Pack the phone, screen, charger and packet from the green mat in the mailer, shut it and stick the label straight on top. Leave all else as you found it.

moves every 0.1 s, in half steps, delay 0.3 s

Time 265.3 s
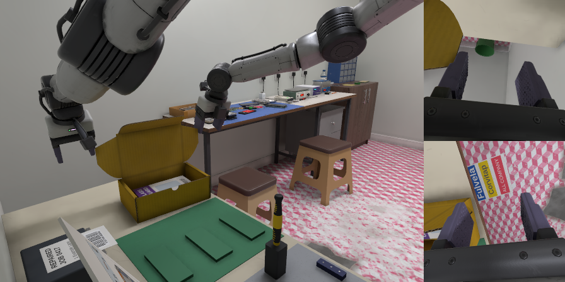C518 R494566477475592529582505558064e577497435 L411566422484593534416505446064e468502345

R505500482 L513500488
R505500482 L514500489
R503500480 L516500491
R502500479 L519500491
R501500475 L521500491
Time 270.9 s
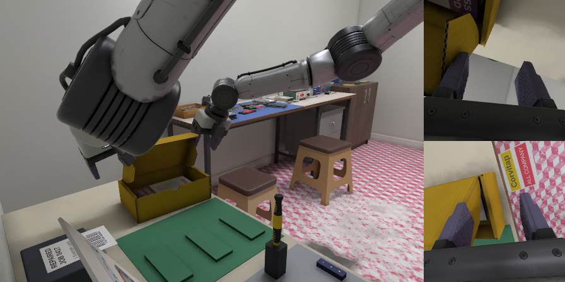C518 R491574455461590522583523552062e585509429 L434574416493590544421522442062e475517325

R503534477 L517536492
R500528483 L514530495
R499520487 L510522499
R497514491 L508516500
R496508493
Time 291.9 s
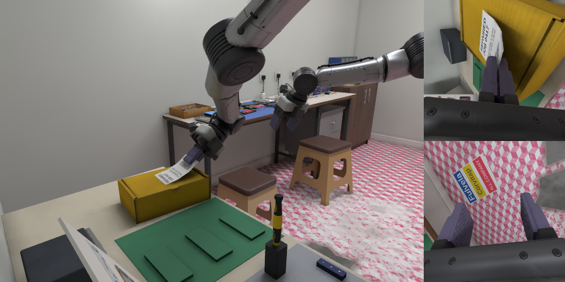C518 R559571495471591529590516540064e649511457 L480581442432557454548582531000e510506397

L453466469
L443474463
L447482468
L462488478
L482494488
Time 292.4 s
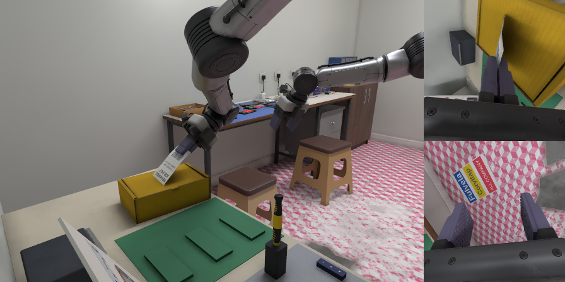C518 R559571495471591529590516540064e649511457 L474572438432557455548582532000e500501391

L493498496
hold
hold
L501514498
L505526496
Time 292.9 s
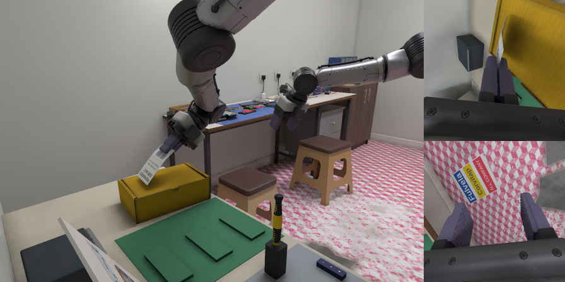C518 R559571495471591529590516540064e649511457 L465569432432557454548582532000e495498385

L512532500501500498500
L516532508502500497500
L518532512507500493500
L515530510508500491500
L510530507508500488500
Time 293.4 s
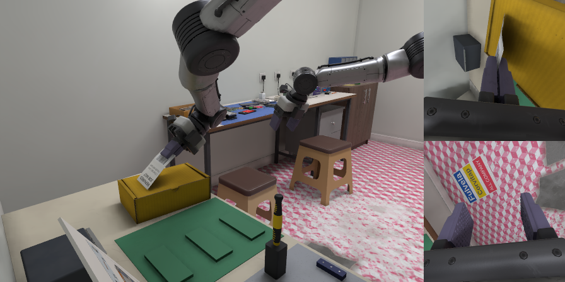C518 R559571495471591529590516540064e649511457 L466574432432558454548582532000e497500386

L508530505508500488500
L507526504508500488500
L503522502505500492500
L502516501504500493500
L502512501503500495500
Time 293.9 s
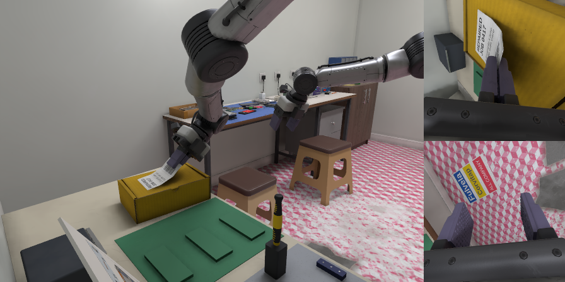C518 R559571495471591529590516540064e649511457 L470582435437566458555575537000e501503388

L500506500
L500506500501500498514
hold
hold
hold
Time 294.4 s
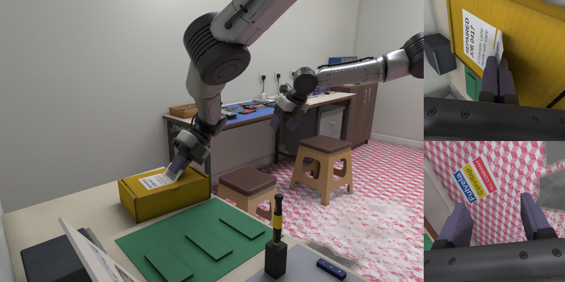C518 R559571495471591529590516540064e649510457 L470585435441570461558571539000e502504388

hold
hold
hold
L502500501502500497500
L502498501504500493500
L507498504509502487500
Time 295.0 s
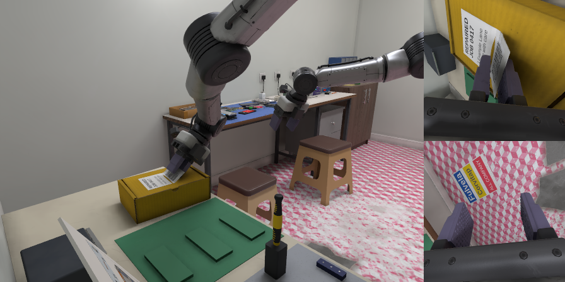C518 R559571495471591529590516540064e649511457 L470586435441571461559571540014e502504388

L513500509512500482500e481486485
L515500510513500480500
L517498514512500482500
L520498513511500483500
L523496515509500487500
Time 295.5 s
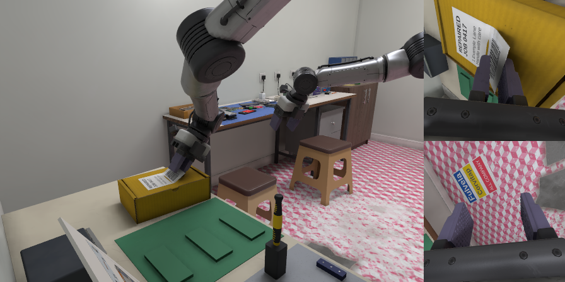C518 R559571495471591529590516540064e649511457 L472586436449579466566561544014e499503385

L522490514
L518486512502500497500
L512490508
hold
hold
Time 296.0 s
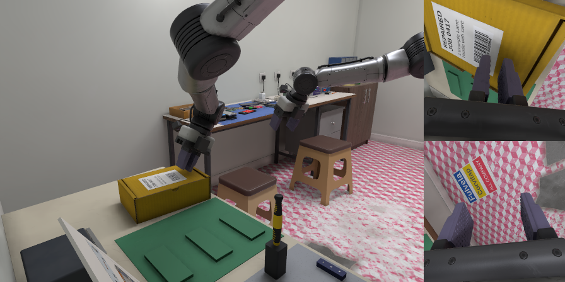C518 R559571495471591529590516540064e649510457 L477584440458586472572550548014e497501383

hold
L482494491500500500486
L464490479
L443494463
L433504453
L426512449
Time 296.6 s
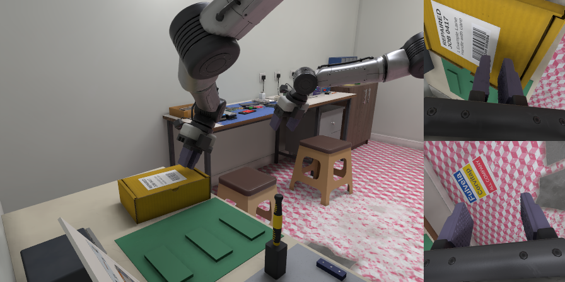C518 R559571495471591529590516540064e649510457 L477583440459587472572550548014e496501383

L428516450
L440518460
L460520474
L480524487
L494524494
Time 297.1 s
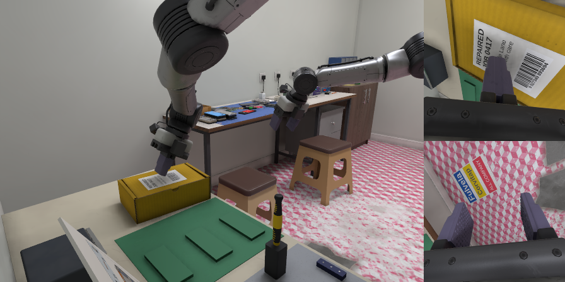C518 R559571495471591529590516540064e649510457 L460584428459587472572550548000e491498375

L500516500
L500512500
L500502500
L503490502
L522486514
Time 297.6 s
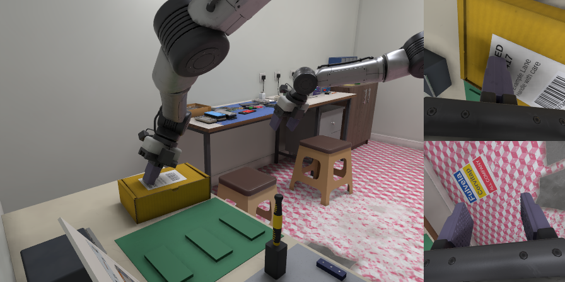C518 R559571495471591529590516540064e649510457 L454588425459587472572550548000e491499374

L538490525
L540502526
L530510520
L515516510
L505520503
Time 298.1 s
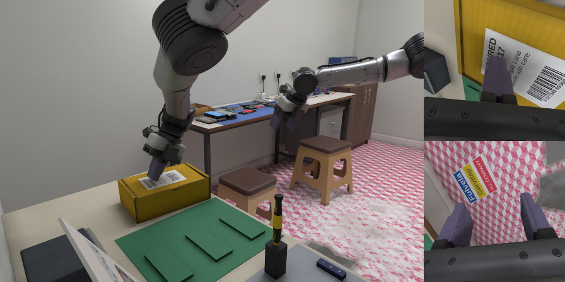C518 R559571495471591529590516540064e649511457 L458586427459587472572550548000e491499375

hold
hold
L500502500
L503490502
L522486514
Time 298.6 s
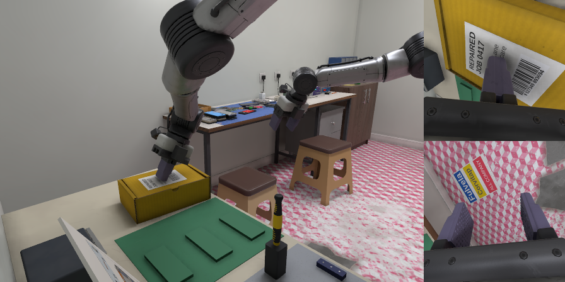C518 R559571495471591529590516540064e648510457 L462588430458587472572550548000e494500377

L538490525
L539502528
L528510519
L513516509
L505520503
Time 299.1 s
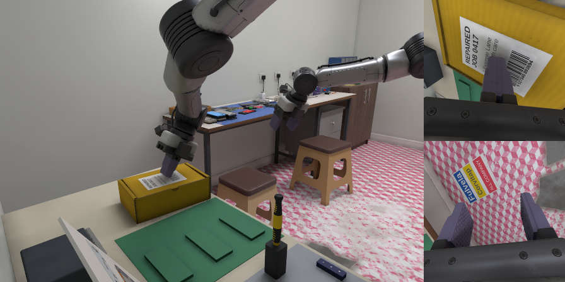C518 R559571495471591529590516540064e649511457 L466586433459587472572550548000e493500378

L500516500
hold
hold
L500496500
L503474502500500500540
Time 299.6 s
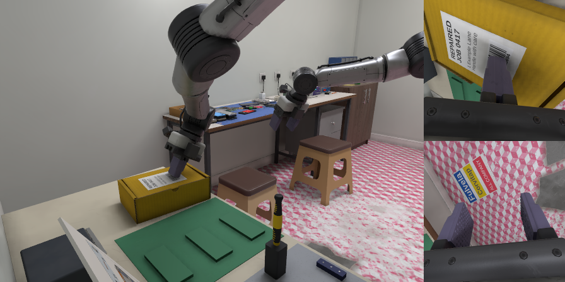C518 R559571495471591529590516540064e648510457 L470588435458587472572550548000e496502381

L508440505500500500540
L514414512500500500540
L522402517500500500540
L532404521498500499540
L528422519498500499540e481468504
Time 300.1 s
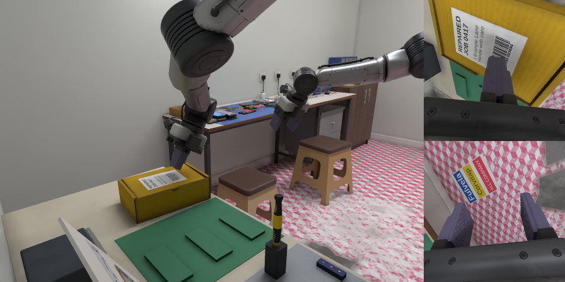C518 R560571495471591529590516540064e649511457 L472579436458587473572550548000e493500379

L518448512500500500540
L508474505500500500540
L504492501498500499536
hold
hold
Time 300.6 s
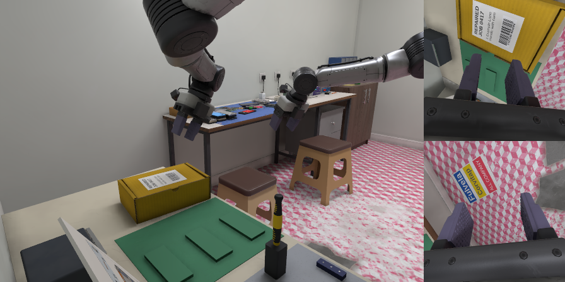C518 R559571495471591529590516540064e649511457 L477560440458587473572550548039e487491377

L500500500
hold
hold
hold
hold
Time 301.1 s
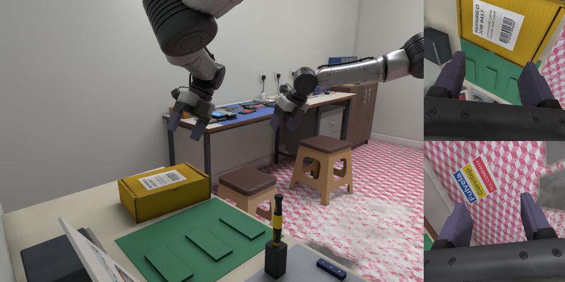C518 R559571495471591529590516540064e649511457 L478560440459587472572550548070e487491377

hold
hold
hold
hold
hold
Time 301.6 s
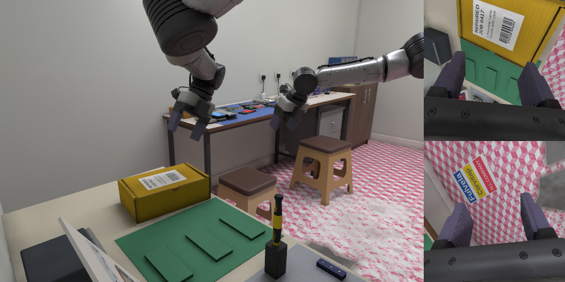C518 R559571495471591529590516540064e649511457 L478560440459587472572550548070e487491377

hold
hold
hold
hold
hold
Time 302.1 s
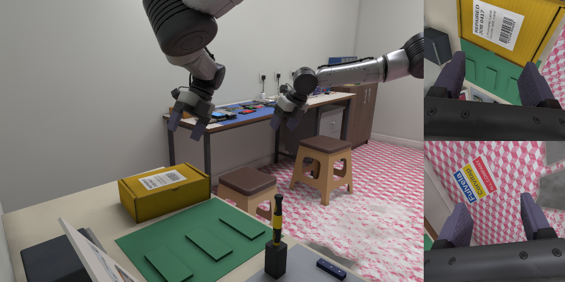C518 R559571495471591529590516540064e649511457 L478560440459587472572550548070e487491377

done
